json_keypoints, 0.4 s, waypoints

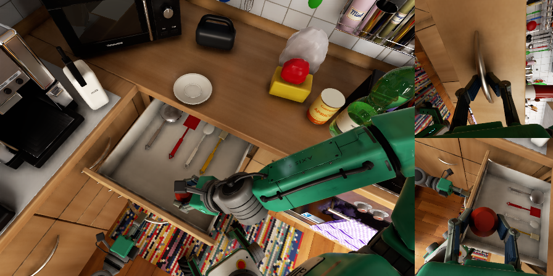R 404 60 281, 48 36 -80, 61 -80 0, 46. L 454 201 47, 52 -83 -21, 10 -18 98, 12. Base. Camera 275 103 872, 35 -28 -89, -53 -85 5
{"right": {"points": [346.3, 16.4, 377.1, 384.1, 86.3, 281.4, 424.1, 33.8, 281.5]}, "left": {"points": [391.8, 300.8, 71.7, 455.7, 198.3, 62.8, 452.3, 204.0, 31.3]}, "base": [0.0, 0.0, 0.000]}

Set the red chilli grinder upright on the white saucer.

{"right": {"points": [405.4, -17.0, 463.6, 454.0, 43.0, 367.6, 482.1, -6.0, 367.8]}, "left": {"points": [390.2, 303.9, 71.8, 453.6, 202.7, 56.4, 451.5, 206.3, 36.9]}, "base": [0.1, 0.0, 0.000]}
